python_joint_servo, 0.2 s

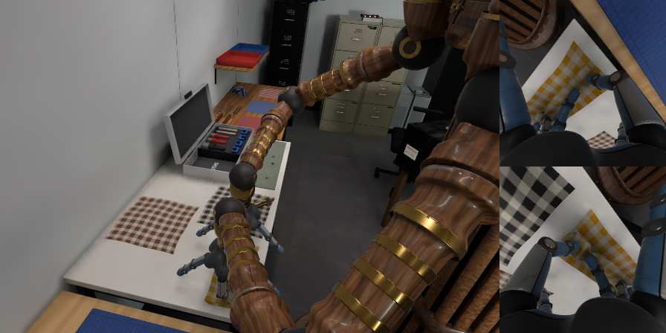R joints 34 57 -114 104 51 -78 -9, 505 -29 860, 0 0 -100, 1 100 0, 25, tips 0 -23 179, 142 0 161, 0 22 178, -143 0 160. L joints 55 52 -116 109 45 -83 -24, 502 140 859, 1 0 -100, 0 100 0, 25, tips 0 22 179, 145 0 158, 0 -23 179, -145 0 158. Torso joints 534. Base. Camera 363 699 1640, 14 -84 -53, -98 -20 6
right.servo_j([0.602, 1.000, -1.996, 1.809, 0.898, -1.358, -0.155])
right.gripper.move(0.025)
right.move_thumb(0.000, -0.023, 0.179)
right.move_index(0.142, 0.000, 0.161)
right.move_middle(0.000, 0.022, 0.178)
right.move_ring(-0.143, 0.000, 0.160)
left.servo_j([0.964, 0.903, -2.022, 1.911, 0.782, -1.453, -0.418])
left.gripper.move(0.025)
left.move_thumb(0.000, 0.022, 0.179)
left.move_index(0.145, 0.000, 0.158)
left.move_middle(0.000, -0.023, 0.179)
left.move_ring(-0.145, 0.000, 0.158)
torso.move(0.534)
base.move(0.000, 0.000, 0.000)

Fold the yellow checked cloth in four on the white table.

right.servo_j([0.603, 1.000, -1.998, 1.811, 0.897, -1.358, -0.155])
right.gripper.move(0.024)
right.move_thumb(0.000, -0.022, 0.179)
right.move_index(0.146, 0.000, 0.158)
right.move_middle(0.000, 0.022, 0.179)
right.move_ring(-0.146, 0.000, 0.157)
left.servo_j([0.968, 0.902, -2.025, 1.915, 0.780, -1.455, -0.414])
left.gripper.move(0.024)
left.move_index(0.146, 0.000, 0.157)
left.move_middle(0.000, -0.022, 0.179)
left.move_ring(-0.146, 0.000, 0.157)
